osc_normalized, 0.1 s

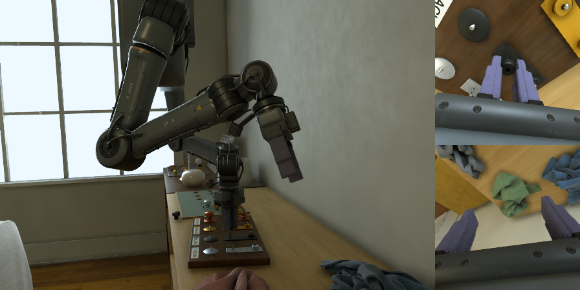R 285 -480 327, 21 -39 -90, 42 86 -27, 94. L 221 -23 72, 0 0 -100, 87 50 1, 21. Base. Camera 77 -1115 448, 10 99 -9, 99 -10 -3

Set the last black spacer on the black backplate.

[0.000, 0.000, 0.000, 0.000, 0.000, 0.000, -1.00, -0.001, 0.000, -0.016, 0.000, 0.000, 0.000, 1.00, 0.000, 0.000, 0.000]
